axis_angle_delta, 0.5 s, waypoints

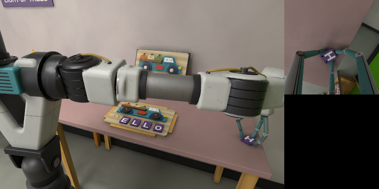R 304 -818 12, -1 0 -100, -32 -95 0, 43, tips 0 -30 199, 20 11 198, -25 17 199. Base. Camera -341 -427 546, 87 14 -47, 15 -99 -1

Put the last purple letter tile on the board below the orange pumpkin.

position: 0.1 0.8 4.2; rotation: -0.03 -0.08 -1.00 5.9; gripper: 2.8; thumb: 0.0 0.4 -0.1; index: 0.0 0.0 0.0; middle: 0.4 -0.7 -0.1
base: 0.0 0.0 0.0
